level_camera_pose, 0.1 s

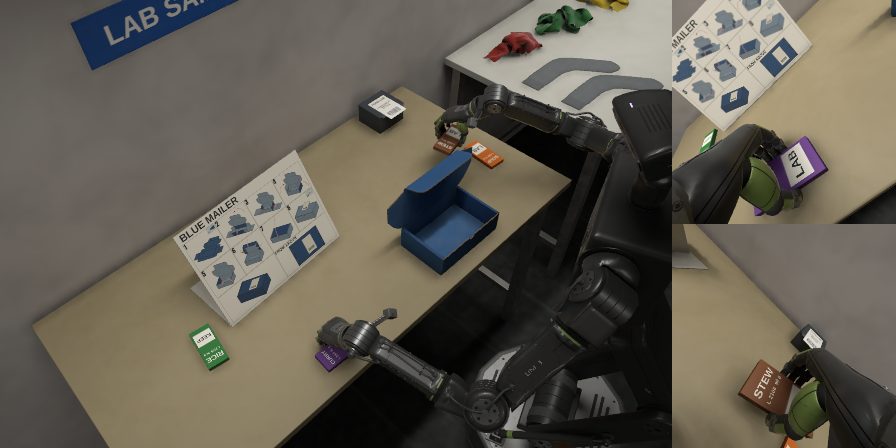R 277 1211 1378, -5 100 3, -82 -6 56, 53, tips 15 13 124, 21 80 125, 4 81 125, -12 81 121, -27 76 109. L -71 1321 728, 0 100 0, 62 0 -79, 53, tips 16 -13 125, 21 -81 126, 4 -81 125, -13 -80 121, -27 -85 109. Base. Camera 2186, -5 76 65, 100 7 0
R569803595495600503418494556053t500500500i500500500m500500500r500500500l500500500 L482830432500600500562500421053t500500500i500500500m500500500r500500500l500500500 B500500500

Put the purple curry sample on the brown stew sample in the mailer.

R569803595494600503417494556038t500521497i500490499m500494499r500497500 L482829432500600499562500421038t501479497i500512498m500506499r500503499l499501500
